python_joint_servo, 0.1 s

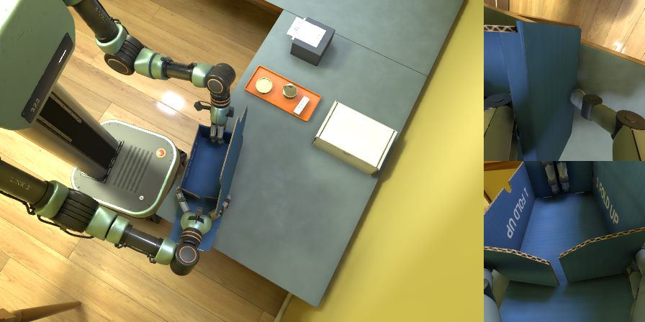R joints 29 5 48 65 -94 -11, 521 -86 32, -13 88 -47, 99 10 -9, 126, tips 0 -85 140, 12 75 145, -12 76 145. L joints 11 -5 92 19 -97 -81, 497 115 29, 9 -40 -91, -6 91 -41, 15, tips 0 15 143, 12 -18 146, -12 -18 146. Torso joints 759. Base. Camera 713 -256 1198, -10 26 -96, 94 34 -1
right.servo_j([0.498, 0.096, 0.844, 1.138, -1.645, -0.200])
right.gripper.move(0.126)
right.move_thumb(0.000, -0.085, 0.140)
right.move_index(0.012, 0.075, 0.145)
right.move_middle(-0.012, 0.076, 0.145)
left.servo_j([0.191, -0.084, 1.610, 0.332, -1.694, -1.420])
left.gripper.move(0.015)
left.move_thumb(0.000, 0.015, 0.143)
left.move_index(0.012, -0.018, 0.146)
left.move_middle(-0.012, -0.018, 0.146)
torso.move(0.759)
base.move(0.000, 0.000, 0.000)

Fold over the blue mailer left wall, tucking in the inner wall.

right.servo_j([0.499, 0.094, 0.843, 1.134, -1.645, -0.199])
right.move_thumb(0.000, -0.070, 0.147)
right.move_index(0.012, 0.065, 0.149)
right.move_middle(-0.012, 0.063, 0.150)
left.servo_j([0.199, -0.123, 1.607, 0.241, -1.713, -1.426])
left.gripper.move(0.014)
left.move_thumb(0.000, 0.014, 0.143)
